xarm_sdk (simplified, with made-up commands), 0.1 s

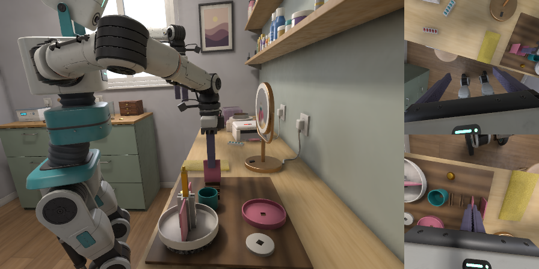R 456 -314 89, 0 1 -100, 41 91 1, 3. L 441 -12 291, 0 0 -100, 0 -100 0, 128. Base. Camera 228 -921 361, 30 92 -25, 94 -33 -5
right.set_servo_cartesian([455.9, -313.5, 89.2, 179.7, -0.2, 155.6])
right.set_gripper_position(18)
left.set_servo_cartesian([440.5, -12.4, 290.9, 180.0, 0.0, 0.1])
left.set_gripper_position(850)
base.move(0.0, 0.0, 0.0)

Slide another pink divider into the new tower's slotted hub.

right.set_servo_cartesian([448.2, -320.9, 127.1, 179.7, -0.3, 155.6])
right.set_gripper_position(22)
left.set_servo_cartesian([440.4, -12.3, 291.0, 180.0, 0.0, 0.1])
base.move(-0.3, 0.0, 0.0)
